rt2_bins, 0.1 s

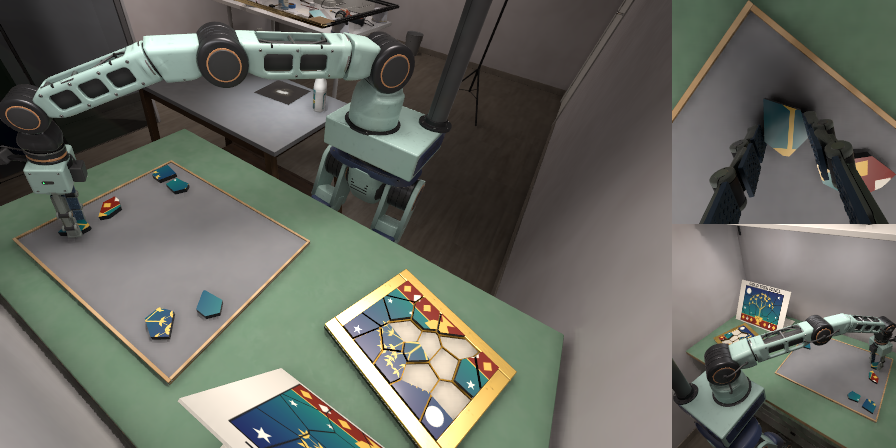R 637 -432 37, 12 -9 -99, -58 -82 0, 42. Base. Camera 754 327 628, -62 -33 -71, -56 82 11

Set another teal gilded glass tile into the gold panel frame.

0 128 128 128 128 128 128 187 128 128 128
